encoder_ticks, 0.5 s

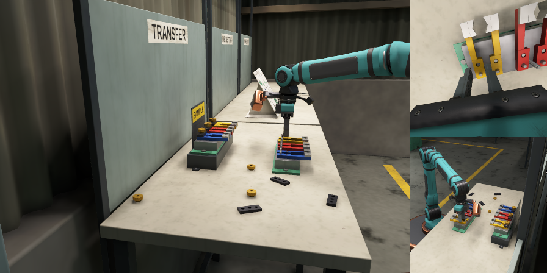R joints 57 2 98 0 80 -36, 400 -520 74, 0 0 -100, 36 93 0, 27. Base. Camera 869 699 406, -11 -96 -26, -99 12 -2
2696,2074,3161,2049,2955,1638,27,0,0,2048

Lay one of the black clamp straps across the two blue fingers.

2600,2019,3146,2048,3026,1862,27,0,0,2048
